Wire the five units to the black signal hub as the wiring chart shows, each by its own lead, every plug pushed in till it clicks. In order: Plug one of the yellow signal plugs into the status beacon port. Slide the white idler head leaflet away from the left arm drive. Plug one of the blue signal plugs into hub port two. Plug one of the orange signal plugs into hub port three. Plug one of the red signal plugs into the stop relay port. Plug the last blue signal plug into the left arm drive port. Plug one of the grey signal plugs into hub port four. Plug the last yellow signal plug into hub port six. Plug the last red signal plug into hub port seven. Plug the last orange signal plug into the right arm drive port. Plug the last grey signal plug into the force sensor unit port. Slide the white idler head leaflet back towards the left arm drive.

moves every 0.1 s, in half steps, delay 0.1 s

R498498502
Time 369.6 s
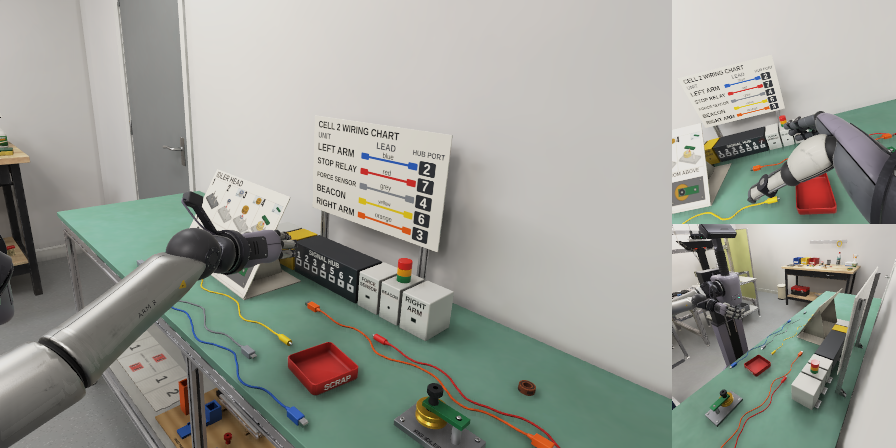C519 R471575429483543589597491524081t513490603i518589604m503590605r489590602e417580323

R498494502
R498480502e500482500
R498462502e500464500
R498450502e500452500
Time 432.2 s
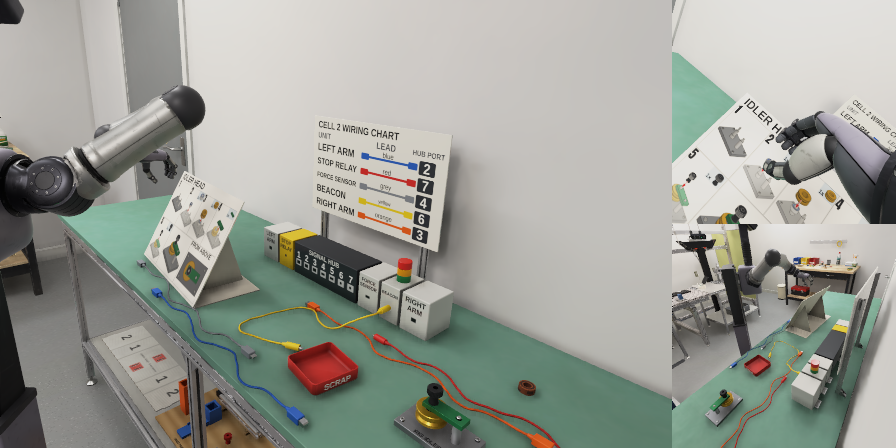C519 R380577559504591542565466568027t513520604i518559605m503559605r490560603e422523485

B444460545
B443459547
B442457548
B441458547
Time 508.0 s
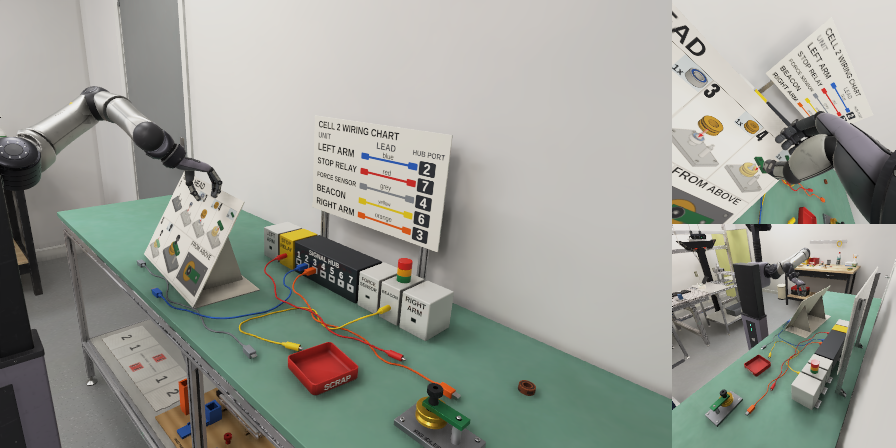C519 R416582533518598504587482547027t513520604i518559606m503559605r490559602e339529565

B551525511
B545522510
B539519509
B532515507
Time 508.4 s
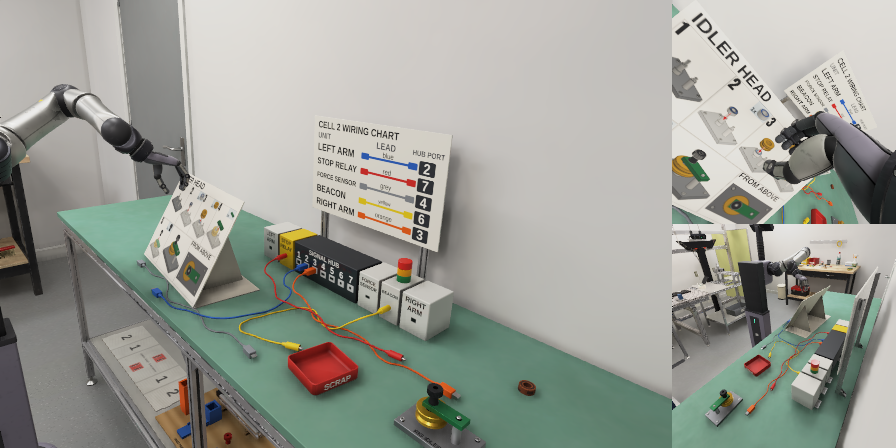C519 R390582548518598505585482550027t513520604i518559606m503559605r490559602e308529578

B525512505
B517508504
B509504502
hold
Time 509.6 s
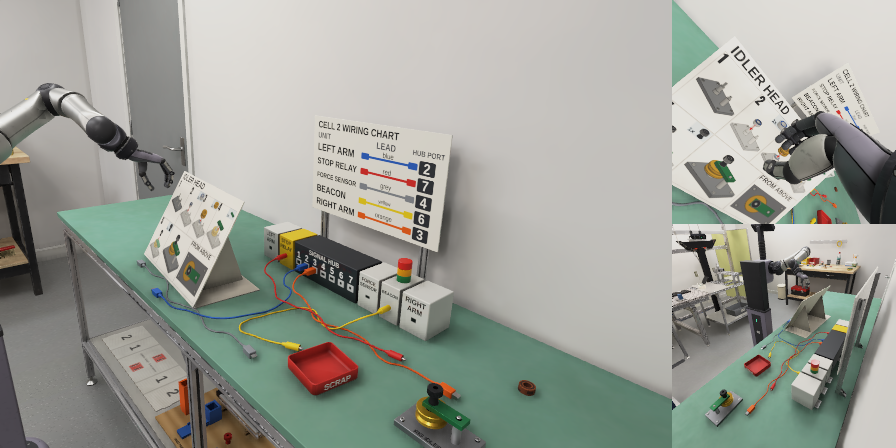C519 R381582552518598505584482551027t513520604i518559606m503559605r490559602e299529582

R503520473499498492500
R507540452497496486500
R514558432496494480500
R517572417496494476500
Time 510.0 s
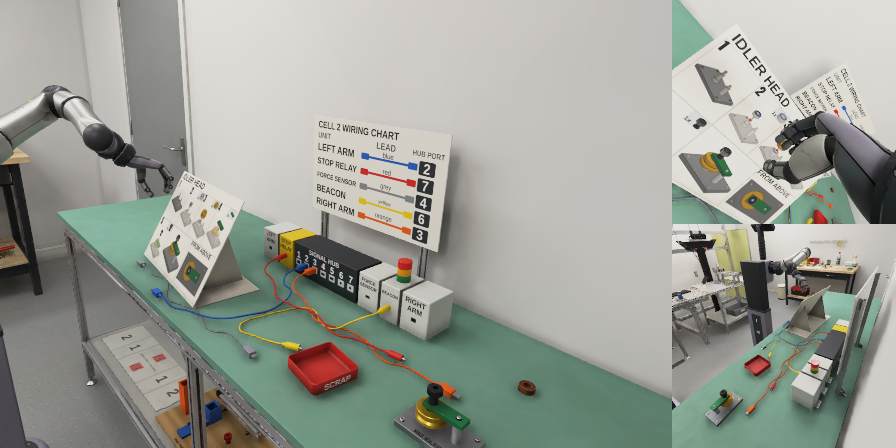C519 R382587547523597504582478552027t513520604i518559606m503559605r490559602e303530581

R518578409495492474500
R518580409496492480500
R517578417496492489500
R516572432499492504500
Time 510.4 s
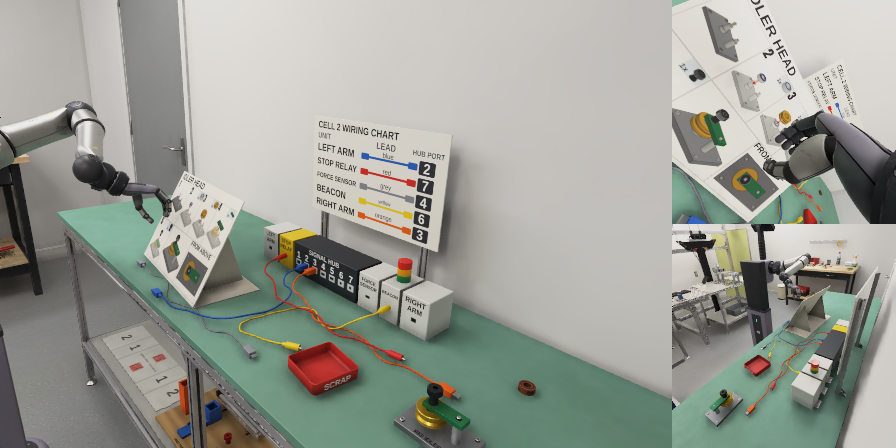C519 R387602530536593503576469557027t513520604i518559606m503559605r490559602e323544574

R512568445502492520500
R510564455506492531500
R511564461507492537500
R511562463508492541500
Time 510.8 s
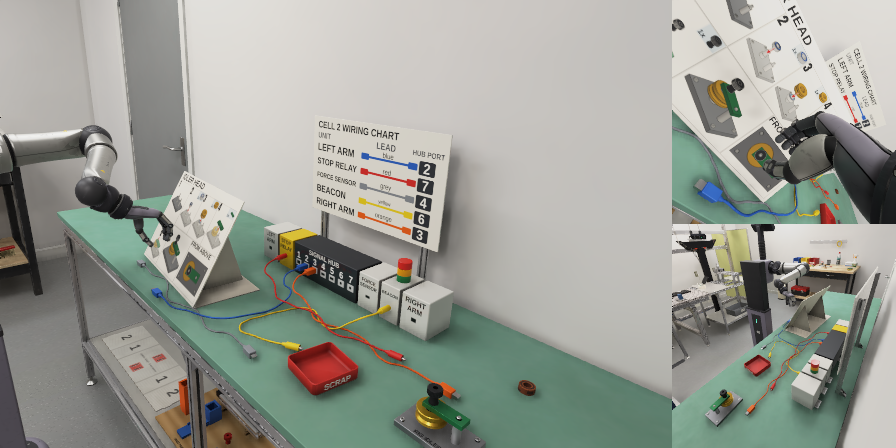C519 R389614521520598507577479561027t513520604i518559606m503559605r490559602e334559566

R511562463508492541500e541568437
R510558466509492539500e535558436
R511550470508492533500e529550438
R506538477507494525500
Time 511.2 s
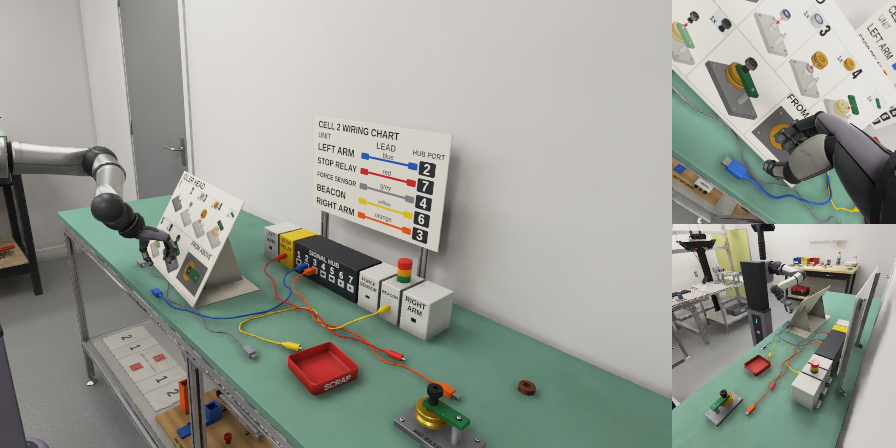C519 R391625515496599513577495564027t513520604i518559606m503559605r490559602e340571555

R501526486503496518500
R499512492
hold
hold
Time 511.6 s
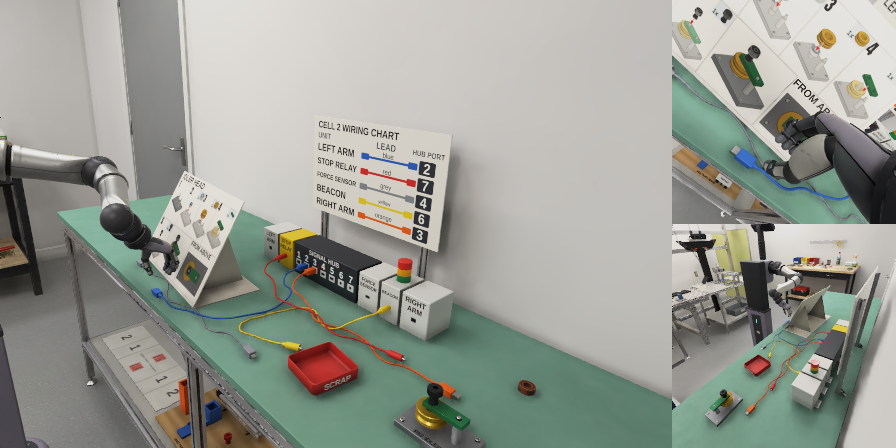C519 R391629513487598514576500565027t513520604i518559606m503559605r490559602e342574551

R498498500
hold
R496500501
R495510505
R489524508
R486540513
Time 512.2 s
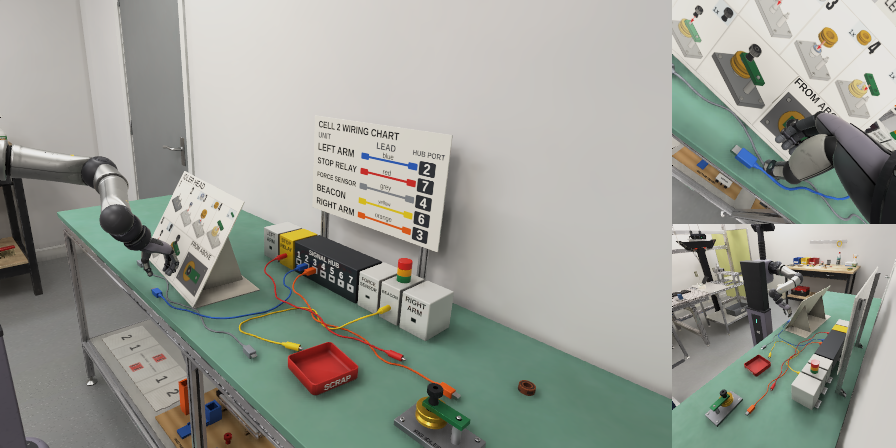C519 R391631514488598514576500565027t513520604i518559606m503559605r490559602e342574551

R482552514
R484554513
R486550511
R491542506500500500500
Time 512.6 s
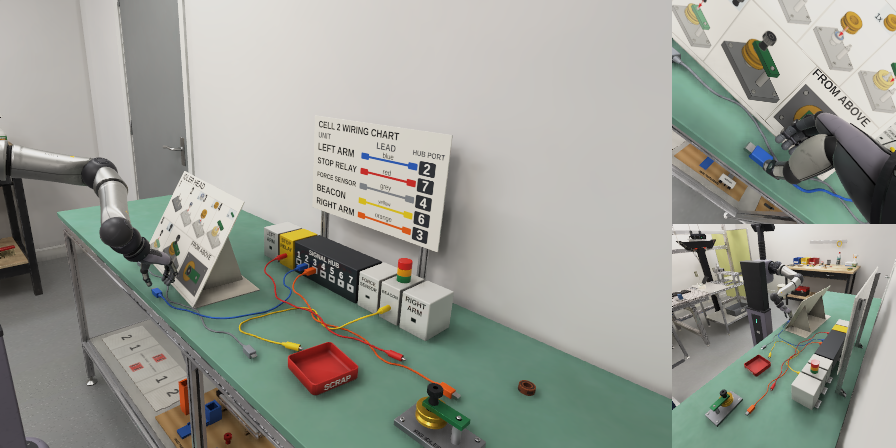C519 R389639516488598514576500565027t513520604i518559606m503559605r490559602e341575552

R494536503
R498526500
R498518498
hold
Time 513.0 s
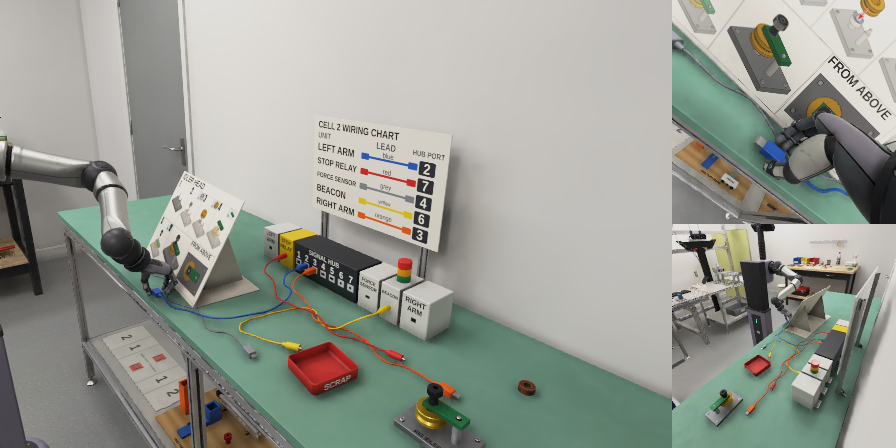C519 R388645517488598515576500565026t513520604i518559606m503559605r490559602e341577551

R496506499500500500500
hold
Rm500500501
hold
Rt500504500i500495500m500497501r500496500
R496502499t500505500i500494500m500496501
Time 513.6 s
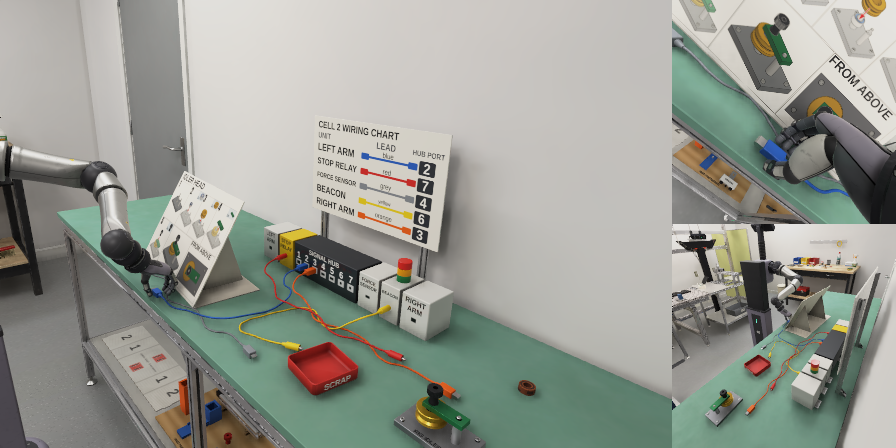C519 R388645517488598515575499566026t513520604i518559606m503559604r490559602e341578551

Ri500494500r500495500
R495502497t500504500i500494499m500501500r500495500
R495502497t500504500i500494500r500495500
R495500497t500500499i500499500m500499500r500494500
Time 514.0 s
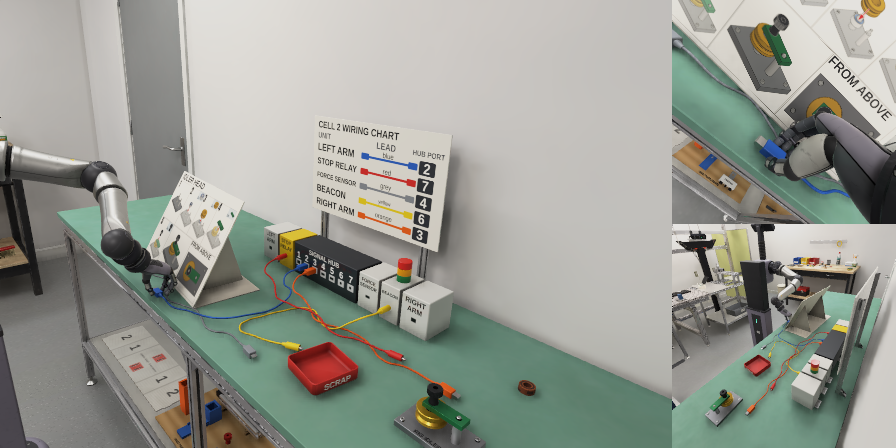C519 R388645517488598515575499566018t513524604i518552606m503558605r490554602e341578551

Rt501507498i500495498m500497500r500498499
Rt501514496i499491497m500494499r500497499
Rt502518494i499489496m500494498r500496498
Rt502516495r500497499
